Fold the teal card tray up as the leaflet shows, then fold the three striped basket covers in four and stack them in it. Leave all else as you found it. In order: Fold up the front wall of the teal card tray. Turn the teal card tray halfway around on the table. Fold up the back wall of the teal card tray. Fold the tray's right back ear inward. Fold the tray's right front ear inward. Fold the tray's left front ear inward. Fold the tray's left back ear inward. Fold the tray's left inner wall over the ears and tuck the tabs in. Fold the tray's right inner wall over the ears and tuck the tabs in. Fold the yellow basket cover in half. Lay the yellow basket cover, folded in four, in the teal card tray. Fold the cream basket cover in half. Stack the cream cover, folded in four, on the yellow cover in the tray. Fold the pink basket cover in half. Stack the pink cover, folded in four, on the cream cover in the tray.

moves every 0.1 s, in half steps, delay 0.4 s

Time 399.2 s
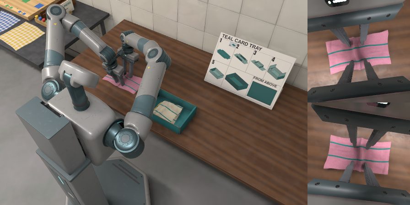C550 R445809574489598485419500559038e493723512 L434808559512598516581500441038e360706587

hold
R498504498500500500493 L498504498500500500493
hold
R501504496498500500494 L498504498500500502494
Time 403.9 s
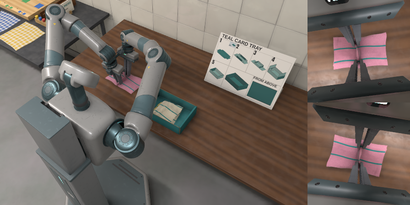C550 R445808574489598485419500559007e493723512 L434808559511598516581500441010e359706586

R500502498500500500508 L500502498500500500508
hold
hold
hold
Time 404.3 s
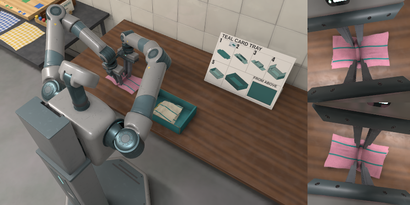C550 R445809574489598485419500559016e493723512 L434808559512598516581500441016e360706587

R498502498500500500508 L500502500500500500508
hold
R499502496500500500508 L500502498500500500508
hold
R501502496500500500509 L500502498500500500509
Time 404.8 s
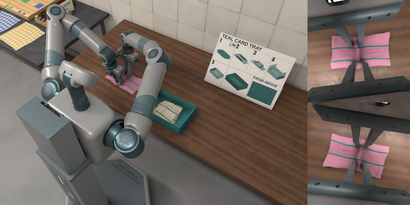C550 R445809574489598485419500559024e493723512 L434808559512598516581500441024e360707587

hold
R498502498500500500507 L498502500500500500507
hold
hold
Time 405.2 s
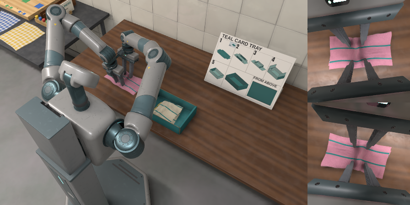C550 R445809574489598485420500559040e493723512 L434808559512598515581500441040e360707587

hold
hold
R499496496 L500496498
R499490496500498500510 L500490498500500500511
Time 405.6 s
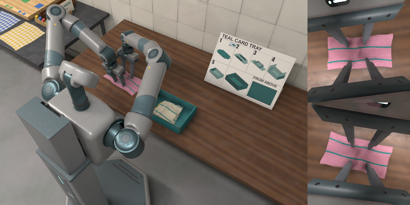C550 R445809574489598485420500559055e493723512 L434808559512598515580500441054e360707587

R501480496 L500482498
R501474496 L500474498
R501478496
hold
L500496498
hold
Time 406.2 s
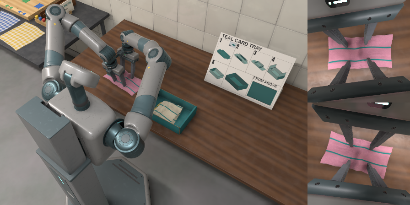C550 R444808574489598485419500559065e493723512 L434807559512598515580500441065e359706586

hold
hold
hold
R508500491500514500496 L503500496500512500496
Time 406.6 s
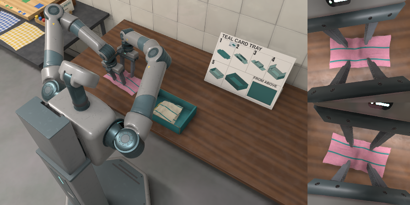C550 R445805574489598485419500559065e493721511 L434805559512598515580500441065e358705586

R515502486500526500500 L503502496500524500500
R517506487500524500500 L503506496500524500500
R510510492 L503510496
R503512494 L501514496e507506503
R501514496 L500516498e509506504
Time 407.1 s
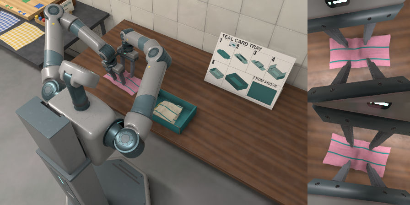C550 R445805573489598485422500562061e494721511 L434805559512598515578500438061e358705586

R500512498 L500514498e505514507
R500512498 L500510498e502524509
L500506498e499520508
Le499514506
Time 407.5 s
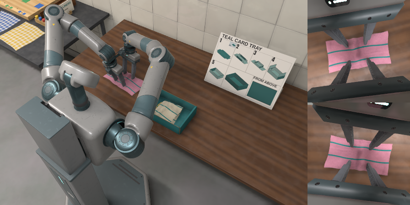C550 R447807572487598486427500568061e497721510 L434807559513598514573500431061e357707587

hold
hold
R500504498500500500490 L498504498500500500490
R500504498500500500490 L498504498500500500490
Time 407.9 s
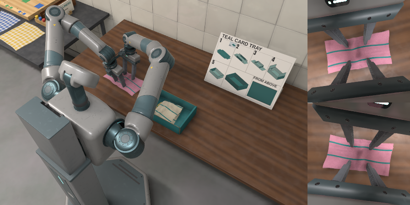C550 R447809572487598486427500568061e497722510 L434808559513598514573500431061e358708588

hold
R501504496500500500503
R501504496500500500493 L500504498500498500493
R501504496500500500490
hold
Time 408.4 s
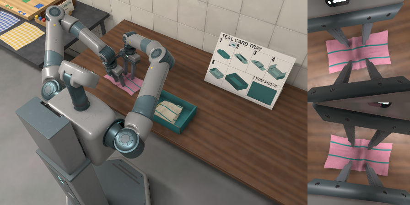C550 R447809572487598486427500568051e497722510 L434808559513598514573500431052e358709588

R500504498500500500503
R500504498500500500493 L500504498500500500492
R500504498500500500490
L500504498500500500503
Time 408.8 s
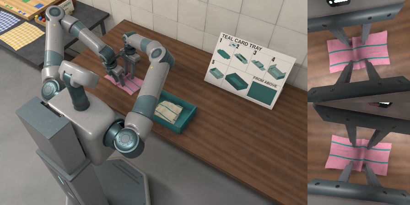C550 R447809572487598487427500568044e497721510 L434808559513598514573500432045e358709588

R499504496500500502503
R499504496498500502494 L498504498500500500494
R501504496498500500490 L498504498500500500490
R498504498500500500500
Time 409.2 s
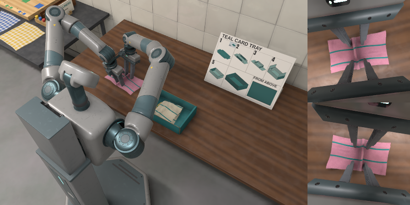C550 R447809572488598487427500568037e497721510 L434808559513598514573500432037e358709588

R500504498500500500503 L498504498500500500503
R501504496
hold
hold
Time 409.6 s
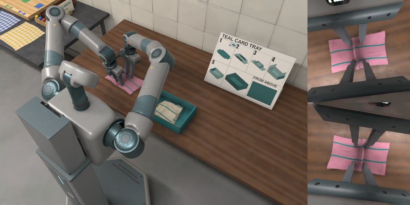C550 R447809572487598486427500568030e497722510 L434808559513598514573500431030e358709588

R501504496500500500490 L500504498500500500490
R501504496500500500490 L500504498500500500490
hold
R500504498500500500503
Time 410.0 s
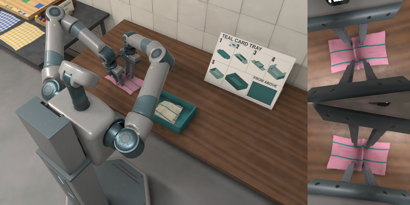C550 R447809572487598486427500568033e497722510 L434808559514598514573500431033e358709588

R498504498500500500493 L498504498498500502493
R498504498500500500490
hold
hold
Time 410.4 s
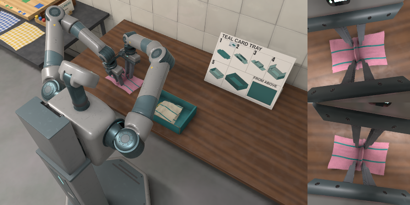C550 R447809572487598486427500568023e497722510 L434808559514598514573500431024e358709588

R501504496
R501504496500500500493 L500504498500500500492
hold
R501504496500500500494 L500504498500500500503
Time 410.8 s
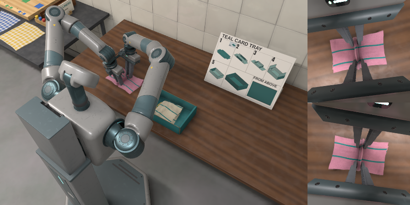C550 R447809572487598487427500569017e497722510 L434808559513598514573500431017e358709588

R501504496498500500494
L499504496500498500495
L498504498500498500494
L498504498500500500495
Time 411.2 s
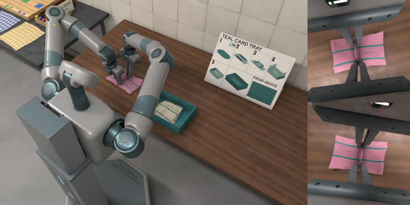C550 R447809572487598487427500569007e497721510 L434808559513598514573500431009e358709588

hold
hold
hold
hold
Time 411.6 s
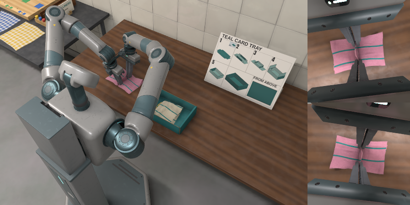C550 R447809572488598486427501569004e497722510 L434808559513598514573500432004e358709588

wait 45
R500500498 L498500498
R500496498 L498496498
R500488498 L499488496
R500478498 L497480495
R500468498502500500495 L497470493
R502462498 L497462493
R502458498 L497456493
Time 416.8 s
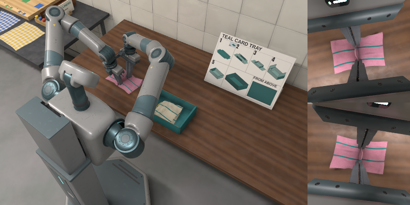C550 R447809572488598486427501569004e497722510 L434808559514598514573500431003e357709588

R502454498 L499454496500498500500
R502448498500496500500 L501448494500494500500
R502442498500490500500 L501444492500490502500
R502438498500486500500 L504440491500488502500e497462481
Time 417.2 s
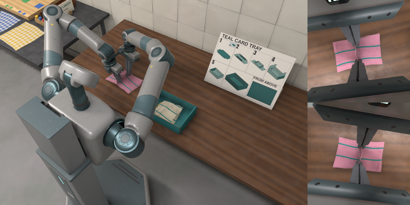C550 R447804572487598486427500568003e497719509 L434804559514598514573500431003e356707587

R502438498500486500500 L506440489500486502500e499460482
R502438498500486500500 L507440487500486500500e502462480
R503440496500488500500 L509440485500488500500e504464480
R506442491 L510442481
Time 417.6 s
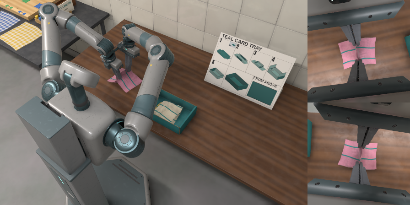C550 R447795572487598485425500566003e497715508 L434794558513598515575500434003e354702584

R510442488502496498500 L510442479
R516442481e505462483 L513442476
R519446477 L513446474
R514462482 L510462479
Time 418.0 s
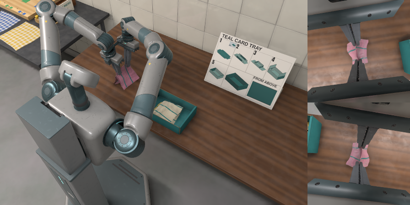C550 R447785572488598484420500560003e495711507 L435784557512598516580500440003e354695580

L505480487
hold
hold
hold
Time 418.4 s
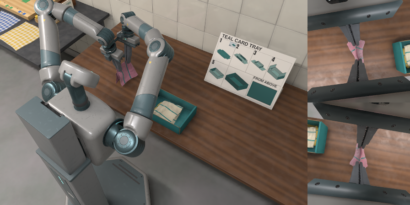C550 R449776569489598485419500559003e496704504 L437776554512598516580500440003e355689577

hold
hold
R502498498
hold
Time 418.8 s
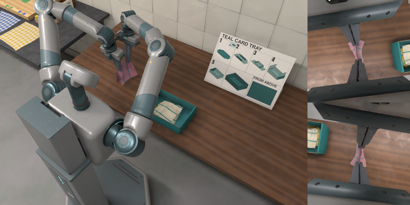C550 R449774568489598484419500559003e496703503 L438774553512598516580500440003e355688576

hold
hold
hold
hold
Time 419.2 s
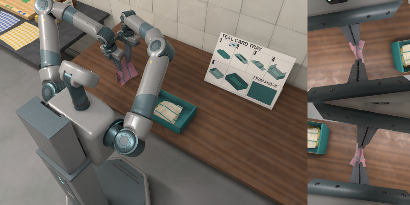C550 R449774568489598484419500559003e496703503 L438774553512598516580500440003e355688576

hold
hold
hold
hold
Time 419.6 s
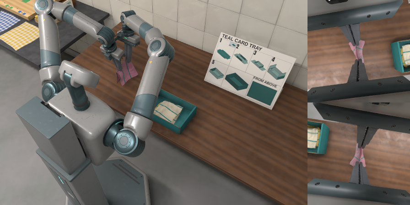C550 R449774568489598485419500559003e497703503 L438774553512598516580500440003e355688576

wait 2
R510486490 L507486487
R518472481 L515472476
R526460472 L522460468
R529456467 L525456464500498502500
R531456467 L527456462
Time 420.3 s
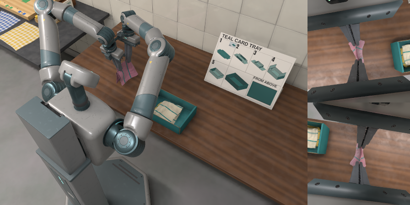C550 R449774568489598485419500559003e497703503 L438774553512598516580500440003e355688576

R531460465 L529460463e533468478
R533464463 L532466461e537470476
R536470460 L532470457e541472477
R539478456 L535478454e544476480
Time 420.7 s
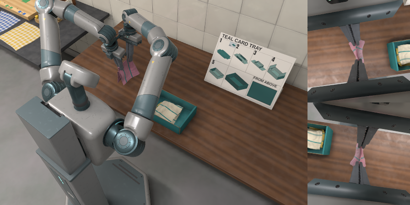C550 R453768564489598485419500559003e500699499 L441768549512598516580500441003e359684574

R541484455 L540484450498500498500e548478481
R543488453498500498500 L542488449
R546488450 L545488445
R549490446 L545490443498500498500
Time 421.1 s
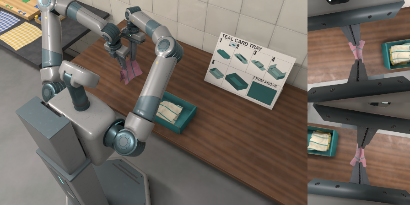C550 R458762558489598485419500559003e506695494 L447762543511598516581500441003e365678569

R551490444498500498500 L548490442
R553492443 L550492440496500497500
R554492441498500498500 L552492439e565484469
R556492441498500498500 L555494437e565484465
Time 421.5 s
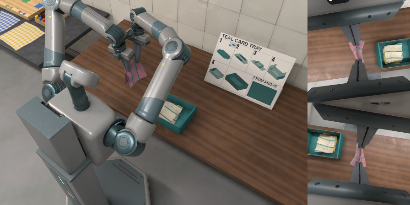C550 R465760551489598484419501559003e513692487 L454760536512598515581499441003e374674565

R558492440 L555492435498500498500e566484462
R558494438498500498500 L555494433e566488462
R558496438499500496500 L557494435496500497500e566492463
R558496440 L557496435
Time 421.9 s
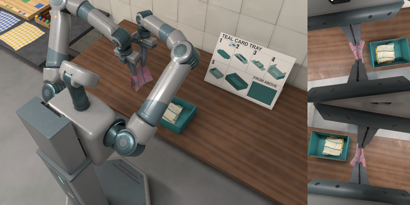C550 R474759541490598484419502559003e522690478 L462759526513598514581498441003e384671560

R558496440499500496500 L557496435496500497500
R560498440497500495500 L557498435497500495500
R560498438495500495500e535500445 L559500436497500495500
R564500439495500495500e533500445 L561500434495502493500
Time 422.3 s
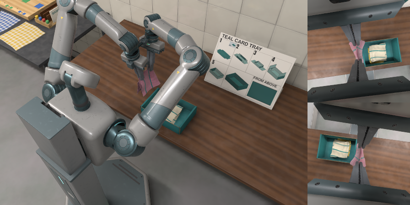C550 R483758531491598483419503559003e530689468 L472758516514598514581497441003e396668553

R567500437495500493500 L565500433493500493500
R569504436496500491500 L566502431493500493500
R569504436496500491500 L568504431493500493500e559510458
R566506439495500493500 L563506434494500491500
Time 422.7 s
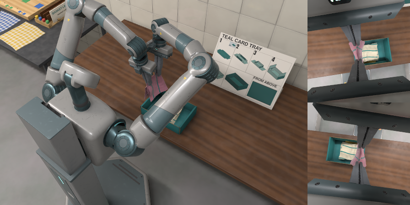C550 R492758522493598482420505559003e537689458 L481757507515598513581495441003e407667546

R561506444493500493500 L558506440494500491500
R552506453494498491500 L550506448494500491500
R544508461494498491500 L543508457493502493500
R534508470494500489500 L533510465492502490500
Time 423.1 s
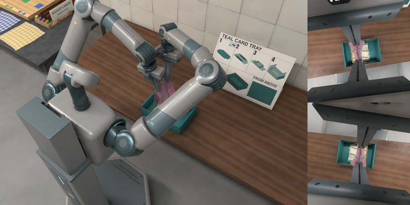C550 R505758510497598479420510559003e543689447 L494758495519598510581490442003e417668539

R527512477492500486500 L526512472490500488500
R522514480489500484500 L521516475489500484500
R519518483489500484500 L516518479487500483500e500506510
R515522486489500484500 L512522482487500483500
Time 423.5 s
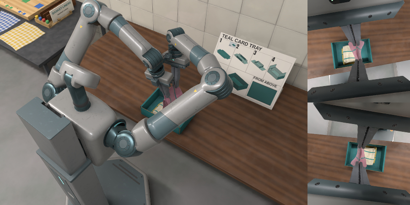C550 R515760501501597475420515558003e547691440 L504759486524597507580485442003e425670533

R512524490489500484500e487494526 L509522485487500483500
R507524493489498484500e484494532 L506524489489500484500
R505522497489500484500e485496536 L501522492488500486500
R502520498491500484500 L501520496488500486500
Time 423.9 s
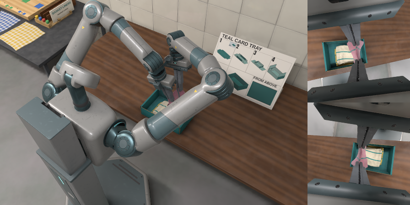C550 R520762497508595470422525557003e547691440 L508762482531595501578475443003e426671534

R502520500491500484500 L499520496488502486500
R500522500490500486500 L499522496488502488500
R498520500492500486500 L497520495490500488500
R498514502 L494512497
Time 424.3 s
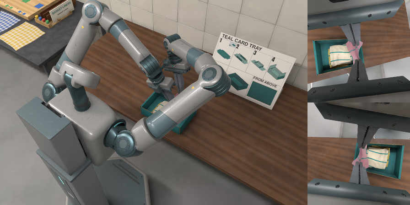C550 R521766496516592464424534555003e545690444 L510766480539592496576465445003e425671535

R498506502497498495500 L494506497
hold
L496498497498502500500
R500498502500500498500 L496498497
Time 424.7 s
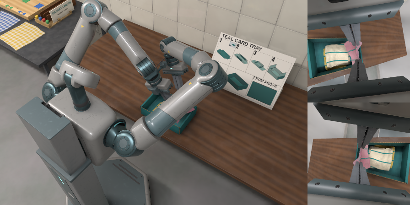C550 R522770495524588458428545553003e543690450 L511770480547588490572455447003e424671537

R498498502
hold
hold
hold
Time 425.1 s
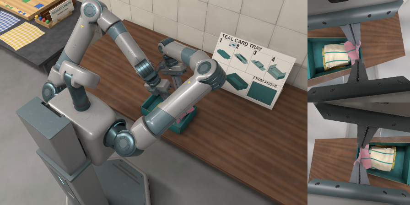C550 R522771495525587457428547552003e542691451 L511771480549587489571453448003e423671537

hold
R504508499 L501508496
R507518497498500498500 L505518493498500498500
R509528496 L507528493e518508491
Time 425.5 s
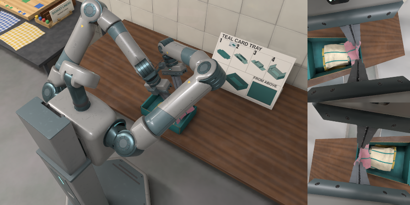C550 R522771495526587457429547552003e542690452 L511771480549587488571453448003e423671538

R506534499 L505534495496500497500e518508491
R502534502 L498534500
R495534507500500498500 L493534503
R485530514499500496500 L482530509498500498500
R474526520 L473526515
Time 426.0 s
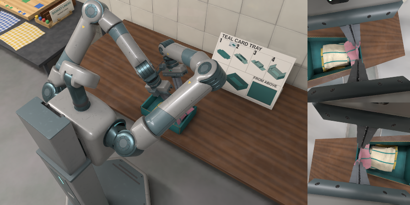C550 R523774495526586457429548552003e543692452 L512773480549586488571452448003e425672537

R467522524499498496500 L463524522498500498500
R462522528 L461522523496500497500
R462522528498500498500 L461524523
R465522526498500498500 L461524523496502497500e485518538
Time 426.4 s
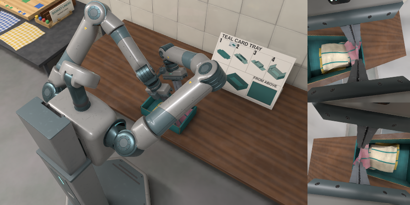C550 R523780495527586456430549552003e543695455 L512779480550586487571451449003e427673536

R465524526 L463524522e486520542
R465524524499500496500 L464526520498500498500e489528547
R465526524 L464528520498500498500e491534549
R467528522 L464528518
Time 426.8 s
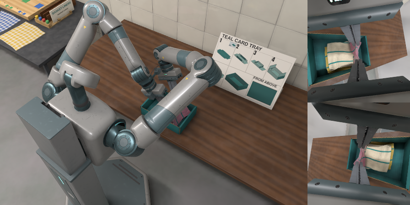C550 R517784500529585455430550551003e540697463 L506784485552585486570449449003e424674541

R468528520500498498500 L466528518498500498500
R470528519498498498500 L466528516e492554564
R472528519 L469530515496500497500e493568572
R474528520498500498500 L473528515e491570570
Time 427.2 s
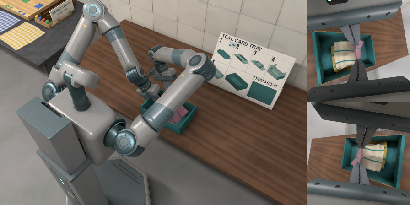C550 R511789504530584454431552551003e536699471 L500788489553584486569448450003e422678548

R476526518 L475528516e490572565
R479524516499500496500 L475526512498500498500e488574563
R479524514 L476524510498500498500
R481520513499500496500 L480522508496500497500
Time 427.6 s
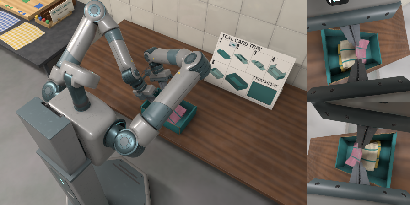C550 R507793507531583454432553550003e532702478 L496792492554583485568447450003e421686558

R488514510 L485516505
hold
hold
hold
